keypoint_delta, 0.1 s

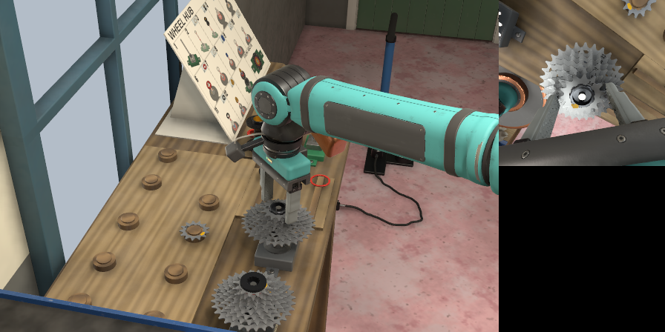R 52 783 1007, -1 100 0, -53 -1 85, 67. Base. Camera 896, 0 57 82, 100 0 0

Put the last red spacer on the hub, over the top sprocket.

R503483508 B500500500
